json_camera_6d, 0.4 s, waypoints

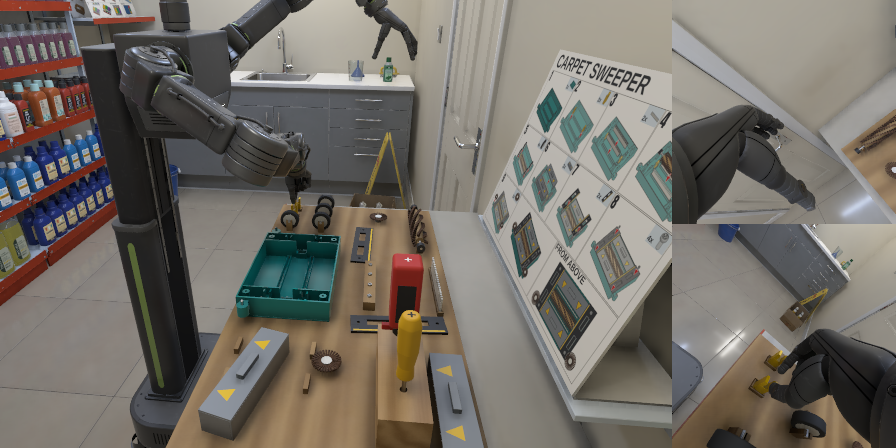R -117 -72 1229, -1 90 44, 9 -43 90, 6, tips 13 26 103, 13 53 104, 5 36 62, -8 34 55, -18 33 50. L 153 -444 1154, -1 90 44, -100 -5 8, 81, tips 13 10 103, 18 -89 104, 3 -90 105, -11 -90 102, -24 -88 86. Base. Camera 548, 1 -90 -44
{"right": {"position": [-0.117, -0.072, 1.229], "rotation": [-0.996, -0.051, 0.076, 0.091, -0.434, 0.896], "gripper": 0.006, "thumb": [0.013, 0.026, 0.103], "index": [0.013, 0.053, 0.104], "middle": [0.005, 0.036, 0.062], "ring": [-0.008, 0.034, 0.055], "little": [-0.018, 0.033, 0.050]}, "left": {"position": [0.153, -0.444, 1.154], "rotation": [-0.094, 0.439, -0.894, -0.995, -0.055, 0.078], "gripper": 0.081, "thumb": [0.013, 0.010, 0.103], "index": [0.018, -0.089, 0.104], "middle": [0.003, -0.090, 0.105], "ring": [-0.011, -0.090, 0.102], "little": [-0.024, -0.088, 0.086]}, "base": [0.000, 0.000, 0.000]}

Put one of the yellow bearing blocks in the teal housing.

{"right": {"position": [-0.118, -0.043, 1.243], "rotation": [-0.996, -0.052, 0.077, 0.091, -0.434, 0.896], "gripper": 0.012, "thumb": [0.012, 0.022, 0.104], "index": [0.013, 0.056, 0.105], "middle": [0.005, 0.036, 0.063], "ring": [-0.008, 0.034, 0.056], "little": [-0.018, 0.033, 0.050]}, "left": {"position": [0.153, -0.444, 1.154], "rotation": [-0.094, 0.439, -0.894, -0.995, -0.054, 0.078], "gripper": 0.081, "thumb": [0.013, 0.010, 0.103], "index": [0.018, -0.089, 0.104], "middle": [0.003, -0.090, 0.105], "ring": [-0.011, -0.090, 0.102], "little": [-0.024, -0.088, 0.086]}, "base": [0.000, 0.000, 0.000]}
